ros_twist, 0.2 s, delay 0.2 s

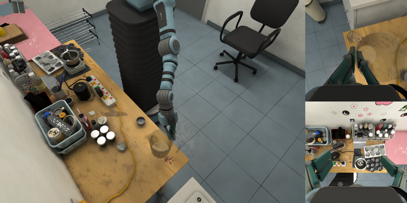R 612 -212 532, 33 0 -94, 0 -100 0, 120. L 350 668 134, 15 44 -89, 96 -27 3, 4. Camera 668 895 976, -38 -44 -82, -76 65 0

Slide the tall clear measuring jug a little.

right_twist: {linear: {x: 0.000, y: 0.000, z: 0.000}, angular: {x: 0.00, y: 0.00, z: 0.00}}
right_gripper: {position: 0.120}
left_twist: {linear: {x: -0.047, y: -0.057, z: 0.002}, angular: {x: 0.00, y: 0.00, z: 0.00}}
left_gripper: {position: 0.000}
